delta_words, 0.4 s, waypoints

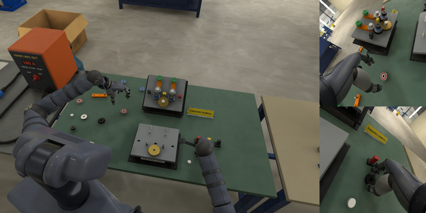R 242 923 523, 0 100 0, 40 0 91, 28, tips 15 24 124, 24 67 126, 6 66 125, -10 40 64, -21 39 58. L -187 805 774, 0 100 0, -79 0 -61, 70, tips 15 -4 125, 24 -89 125, 6 -90 125, -10 -40 66, -21 -39 60. Base. Camera 938, 3 74 67, 100 -4 0

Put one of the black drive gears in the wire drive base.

R left 10 up 36 near 1 tipnear 1 close 15t501514497i499492498m500494498r500500496l501500496 L right 0 tipaway 0 open 1t500500500i500500500m500500500r500500500l500500500 B500500500
